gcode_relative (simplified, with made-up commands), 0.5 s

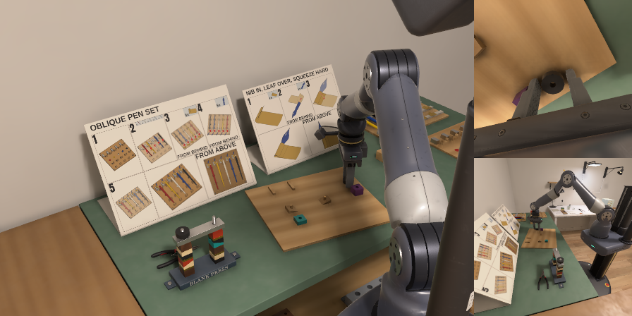R 516 -340 24, -1 0 -100, 76 -65 0, 40. Base. Camera -283 668 876, 68 -52 -52, -63 -78 -4

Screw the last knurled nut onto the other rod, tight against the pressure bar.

G91 G1 X0.1 Y-0.8 Z-0.5 A0.4 B-0.3 C0.0 S0.0
